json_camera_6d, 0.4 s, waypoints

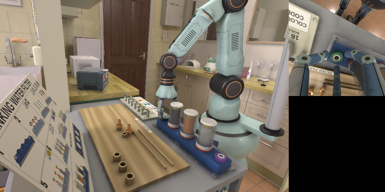R 100 92 778, -2 97 25, 38 24 -89, 46, tips 0 -31 146, 27 16 147, -27 16 147. Base. Camera 382, 6 -95 -31
{"arm": {"position": [0.100, 0.092, 0.778], "rotation": [0.923, -0.078, 0.377, 0.385, 0.238, -0.892], "gripper": 0.046, "thumb": [0.000, -0.031, 0.146], "index": [0.027, 0.016, 0.147], "middle": [-0.027, 0.016, 0.147]}, "base": [0.000, 0.000, 0.000]}

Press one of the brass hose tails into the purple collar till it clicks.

{"arm": {"position": [0.103, 0.019, 0.753], "rotation": [0.969, -0.033, 0.246, 0.246, 0.259, -0.934], "gripper": 0.030, "thumb": [0.000, -0.021, 0.147], "index": [0.020, 0.011, 0.147], "middle": [-0.019, 0.011, 0.147]}, "base": [0.000, 0.000, 0.000]}
